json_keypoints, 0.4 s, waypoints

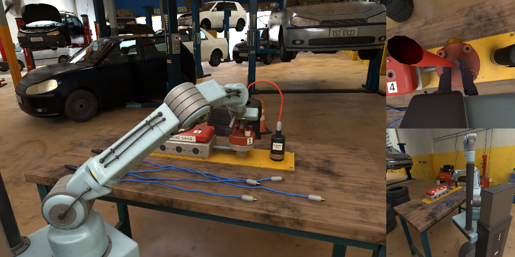R 752 -125 165, 62 23 -75, 34 -94 0, 16. Base. Camera -201 -666 529, 72 61 -33, 63 -78 -5
{"arm": {"points": [677.4, -152.6, 255.1, 745.9, -107.9, 165.4, 758.4, -141.9, 165.3]}, "base": [0.0, 0.0, 0.000]}

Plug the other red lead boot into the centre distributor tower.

{"arm": {"points": [677.6, -153.5, 256.2, 743.4, -101.7, 166.4, 761.1, -150.1, 166.3]}}
